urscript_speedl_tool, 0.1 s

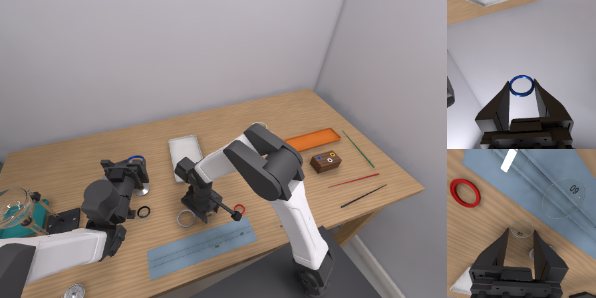R -45 734 369, -10 99 8, -63 0 -78, 50. L -266 522 434, -3 -7 100, -100 -3 -4, 49. Camera 747, 0 73 69, 100 0 0

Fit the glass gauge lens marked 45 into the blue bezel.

speedl(in_tool([0.000, 0.000, 0.000, 0.00, 0.00, 0.00]), a=5) # right
rq_move(98) # right
speedl(in_tool([0.000, 0.000, 0.000, 0.00, 0.00, 0.00]), a=5) # left
rq_move(92) # left
